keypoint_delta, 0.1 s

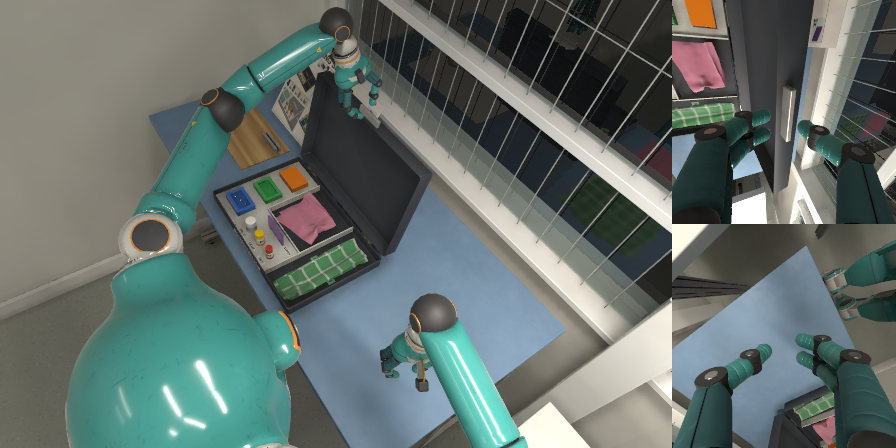R 205 904 333, 1 100 1, -100 1 -5, 26, tips 0 -22 145, 12 21 146, -12 21 146. L 125 749 937, 36 93 8, 78 -35 52, 29, tips 0 24 145, 12 -23 147, -12 -23 147. Base. Camera 1129, 6 80 60, 100 -7 0

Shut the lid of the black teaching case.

R500500500505499500496499500t500500499i500500500m500500500 L512518500502499503495502498t500500500i500500500m500500500 B500500500
